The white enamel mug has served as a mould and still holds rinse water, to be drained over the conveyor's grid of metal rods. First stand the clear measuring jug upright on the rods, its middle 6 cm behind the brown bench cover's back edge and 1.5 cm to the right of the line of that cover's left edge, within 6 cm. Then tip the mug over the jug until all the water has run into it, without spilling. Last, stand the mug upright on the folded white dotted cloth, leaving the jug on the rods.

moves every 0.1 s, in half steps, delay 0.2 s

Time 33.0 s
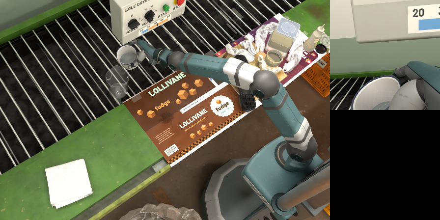C562 R488807471423563491471478593074t515500625i521589625m504590625e609750407

hold
hold
hold
R496500499511494493500
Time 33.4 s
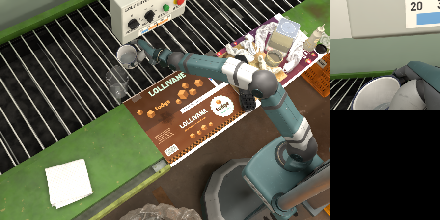C562 R488808472423563491471477593074t515500625i521589625m504590625e608751408

R489502499523488484500
R485502498530484482500
R487502497530484482500
R486498495531484484500
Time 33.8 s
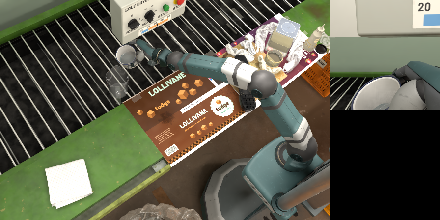C562 R487809472427568493466472590074t515500625i521589625m504590625e607751408

R486496493531484486500
R486494493532484487500
R488496493530486488500
R488494493528486488500
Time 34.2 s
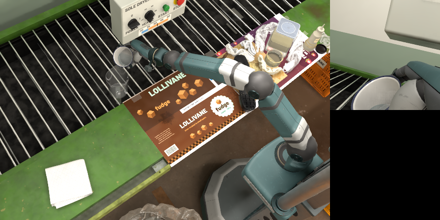C562 R484809472436577502452458577074t515500625i521589625m504590625e605753408

R489496490527488491500
R491496490523490492500
R492496492519490493500
R494496493517492495500
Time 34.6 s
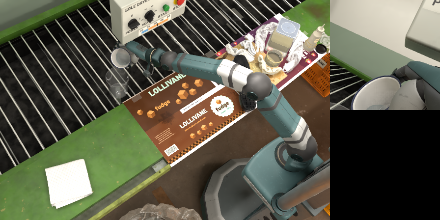C562 R482808471442580512441448562074t516500625i521589625m504590625e604754408

R495496495517492495500
R497496495517492495500
R496496493517492495500
R496498493517494495500
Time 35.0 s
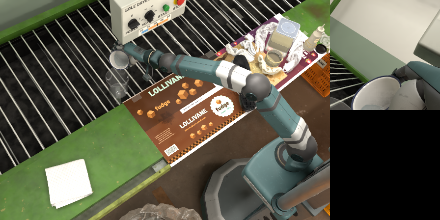C562 R480808469445581520435443551074t516500625i521589625m504590625e603755407

R496498493517494495500
R496498491517494495500
R496498491518494497500t499524500i500484500m501492500
R496498491518494497500
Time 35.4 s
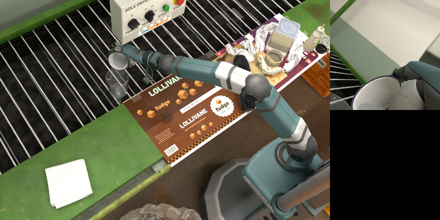C562 R479808468446580527431440540074t516500625i521589625m504590625e603755406

R496500491518494497500
R497500490517494495500
R498500492518494497500
R498498492518494497500
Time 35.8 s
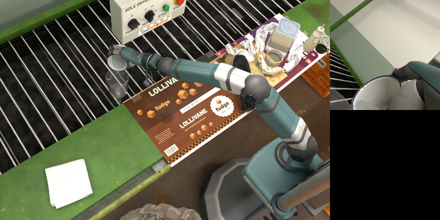C562 R478808467446577535428437529074t515500625i521589626m504590626e602755405

R497498490518494497500
R497498488518494497500
R497498488518494497500
R497500490518496497500
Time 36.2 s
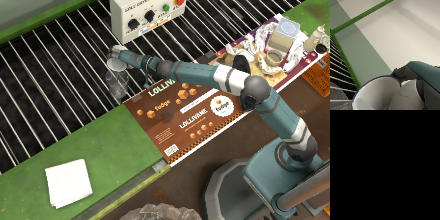C562 R478808465447573542425436517074t515500625i521589626m504590626e602755405

R499498490518496499500
R499498490518496499500
R499498490518496499500
R497498490520496499500
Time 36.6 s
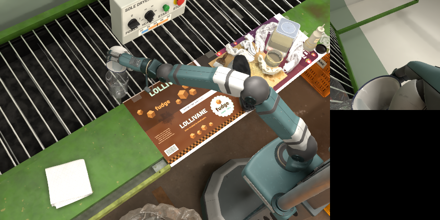C562 R477808464446568550424435506074t515500625i521589626m504590626e602755404

R499498490522496498500
R499498488526496497500t501524500m500491499
R498498486529496499500
R498498486529496499500
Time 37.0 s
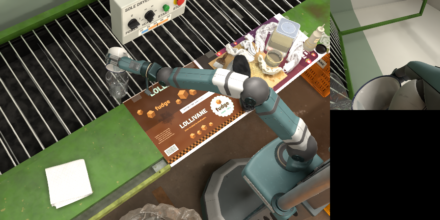C562 R477807462445561557423436494074t515500625i521589626m504590626e601754403

R500500484531496498500
R500500484531496498500
R500500485529498499500
R500500492518498499500
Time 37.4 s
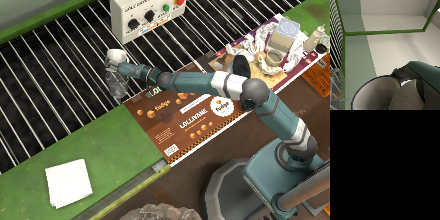C562 R476806459444548567423440478074t516500625i521589626m504590625e601755401

hold
hold
hold
hold
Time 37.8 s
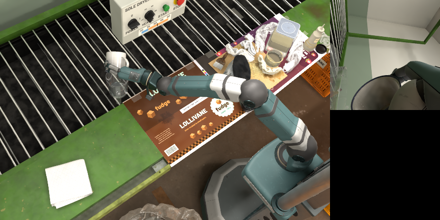C562 R476806457443539572423444469074t516500625i521589626m504590625e600755401

hold
hold
hold
hold
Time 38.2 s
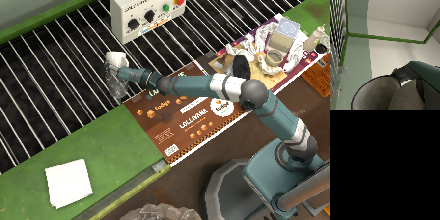C562 R476806457443539572423444469074t516500625i521589626m504590625e600755401

hold
R502500499
hold
hold
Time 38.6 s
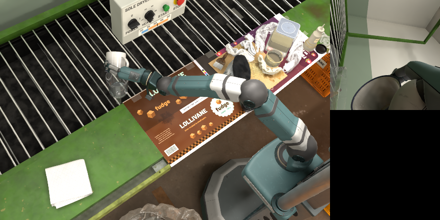C562 R476806457443539572423444469074t516500625i521589626m504590625e600755401

hold
R500498508486502502500
R502498516471502501500
R503498520463504501500
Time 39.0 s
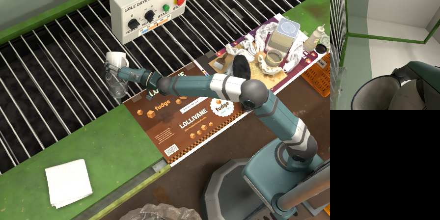C562 R476806457443539572423444469074t516500625i521589626m504590625e600755401

R503498518463506501500
R501498518463506501500
R503500518463506501500
R505500517464508503500
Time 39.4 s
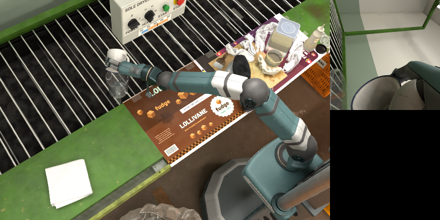C562 R477807460444554563423438485074t516500625i521589626m504590625e601755402

R505496517462508504500
R503486512462508506500
R502480499464508505500
R496478478465506507500
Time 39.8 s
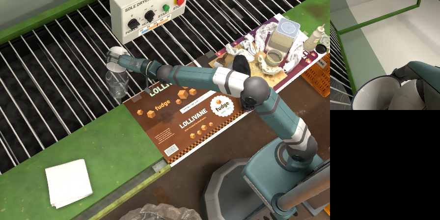C562 R477807463446568549424435507074t516500625i521589626m504590625e602755404

R489480459463504510500
R483484443464502512500
R480486431464500512500
R477488421464498512500
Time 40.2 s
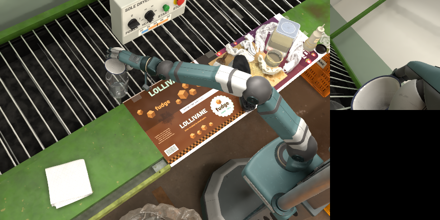C562 R476804459444576532429436528074t516500625i521589626m504590625e603753402

R476492417464498512500
R473496414465498509500
R472498410465496509500
R470502402463496510500
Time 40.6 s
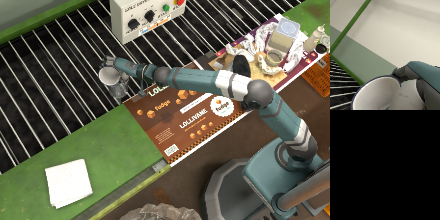C562 R471802443437577511434439544074t516500625i521589626m504590625e603751398

R469508399463496508500
R467512399464496505500
R467514399466494505500
R467518397468494504500
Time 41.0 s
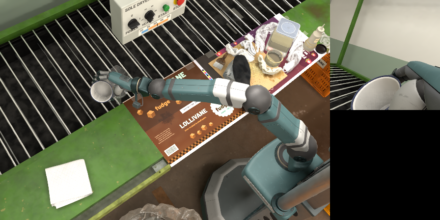C562 R465802423432573489436449557074t516500625i521589626m504590625e600751392

R467520397470494504500
R467522399471494501500
R467522399471494501500
R465524400471494501500
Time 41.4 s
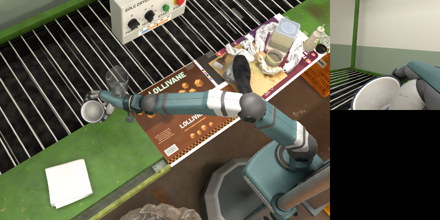C562 R457806401431566471435461566074t515500625i521589626m504590625e596755386

R465524400471496501500
R465524400471496499500
R465524400471496499500
R463526400470496497500
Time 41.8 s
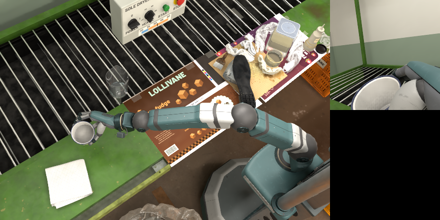C562 R450811380432558455433475570074t515500625i521589626m504590625e590762379

R464528402472496497500
R466536412475496498500
R472544425479498499500
R481550445487498499500
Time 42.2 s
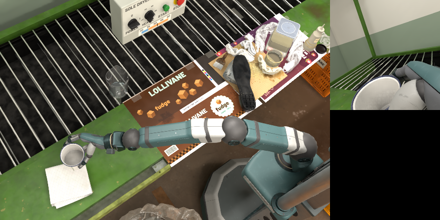C562 R442816358434548442431491572074t515500625i521589626m504590625e583774372

R489546466494498500500
R495538481
R497528490
hold
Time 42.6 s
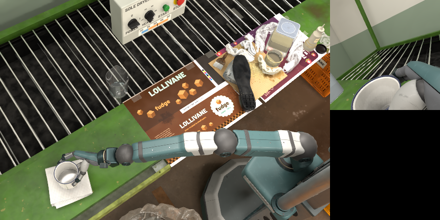C562 R438826346436543436429500571074t515500625i521589626m504590625e579788367

R500502500500500500500
hold
R501502502
hold
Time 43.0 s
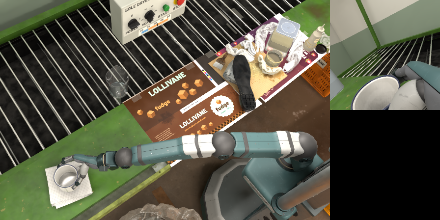C562 R437829344436542436429500571074t515500625i521589626m504590625e578791367

hold
Rt501520500i499486499m500493499
Rt500508501i500494500m500497500
Rt500499500i500501500m500501500
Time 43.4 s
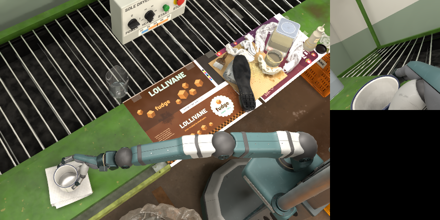C562 R437829344436542436429500571074t516500625i522589626m504590625e578791367

R502500501t500497500i500503500m500503500
R502500501t499496500i500505500m500505500
R503498503t499488498i499515499m500517500
R506492507t499484494i499523494m500522496
